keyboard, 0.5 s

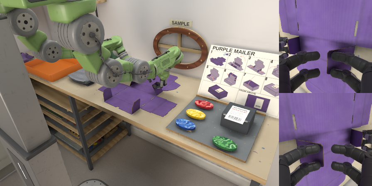R 42 616 1132, -44 82 37, -62 -57 53, 19, tips 19 -17 132, 18 18 130, -18 18 130, -18 -18 131. L -66 617 1224, 44 82 -37, -63 57 53, 19, tips 18 18 131, 18 -18 131, -18 -18 131, -18 17 131. Base. Camera 682, -4 51 86, 100 7 0

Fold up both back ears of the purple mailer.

R> a16 f39 w13 z2 thumb 0 -2 -1 ring 0 0 -1 L> d16 f39 s14
